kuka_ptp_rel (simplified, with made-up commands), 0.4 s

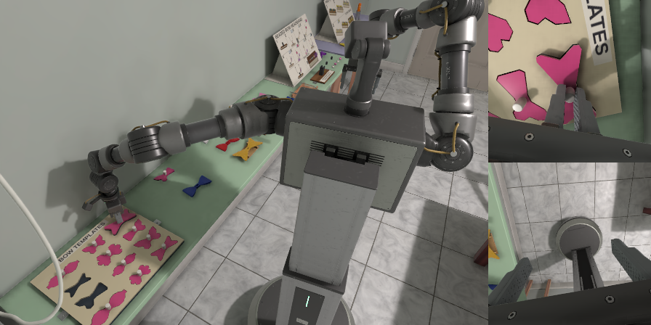R joints 148 -8 -132 98 -29 51 -157, 456 12 1310, 0 0 -100, 0 -100 0, 110. L joints 89 135 -130 62 -53 18 -16, -202 754 946, -1 1 -100, 64 77 0, 13. Torso joints 881. Base. Camera -789 14 1953, 70 27 -66, 36 -93 0

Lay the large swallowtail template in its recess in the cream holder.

R: PTP_REL {A1 0.00, A2 -0.18, A3 0.08, A4 -0.16, A5 -0.03, A6 0.10, A7 0.08}
L: PTP_REL {A1 1.54, A2 -0.50, A3 -1.58, A4 -1.45, A5 0.49, A6 0.08, A7 -0.45}
L: GRIP(0.0)
